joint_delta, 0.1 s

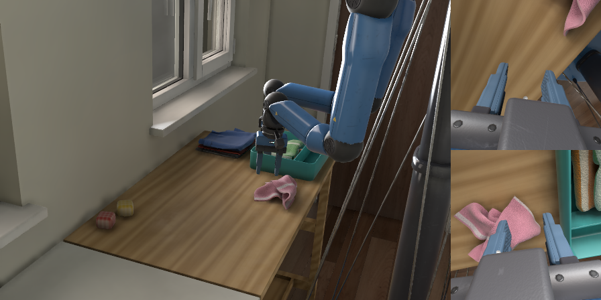R joints 2 2 90 -2 -92 -3, 451 -235 137, 0 -4 -100, 2 -100 4, 45. L joints -37 -2 100 -2 -96 -29, 367 8 166, 5 0 -100, -91 -41 -5, 47. Torso joints 841. Base. Camera -154 1469 875, 39 -84 -39, -90 -43 4

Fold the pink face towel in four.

R493494481508525508500 L448511443506537494500 B500500500
